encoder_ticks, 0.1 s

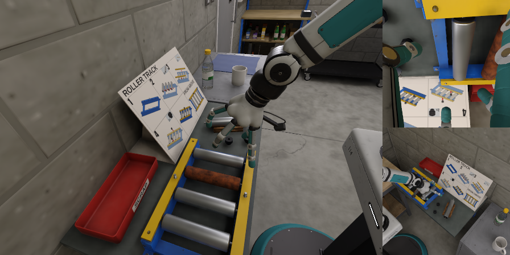R joints 4 -2 140 0 17 -37, 491 -30 126, 41 -3 -91, 77 55 33, 110, tips 0 -66 147, 110 -36 132, 36 50 147, -36 50 147, -113 -37 129. Torso joints 730. Base. Camera 425 426 527, 29 -72 -63, -94 -34 -5
2093,2029,3640,2045,2244,1632,110,0,-66,147,110,-36,132,36,50,147,-36,50,147,-113,-37,129,730,0,0,2048

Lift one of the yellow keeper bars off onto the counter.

2044,1998,3681,2047,2203,1760,91,0,-58,147,113,-37,129,29,41,147,-29,41,147,-113,-36,129,730,0,0,2048
